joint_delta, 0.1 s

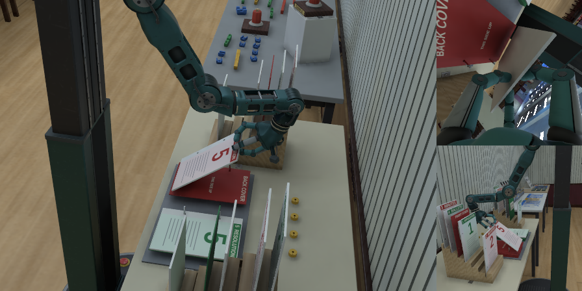R joints -19 23 67 5 -104 -162, 331 134 925, -83 -1 -56, -56 -1 83, 21, tips 0 -4 147, 23 13 137, -23 13 138. Torso joints 819. Base. Camera 445 -1264 1900, -10 82 -57, 99 16 6

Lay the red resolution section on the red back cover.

R503500480504529499502t500517487i497498498m503498498 B500500500
